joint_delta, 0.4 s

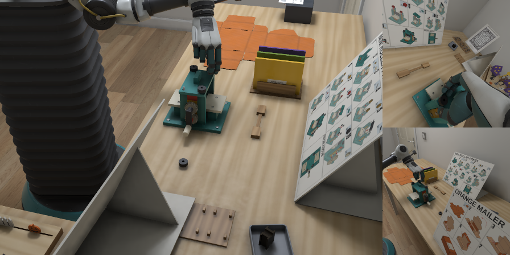R joints 37 -4 67 -40 -97 75, 558 -302 138, -1 0 -100, 16 -99 -1, 31, tips 14 22 124, 24 68 125, 6 68 125, -10 42 58, -22 41 53. Torso joints 428. Base. Camera 522 -1341 720, -2 79 -61, 100 1 -1

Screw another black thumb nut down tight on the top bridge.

R387574725766643009499t501502500i500501500m500501500r500499506l501497504 B500500500
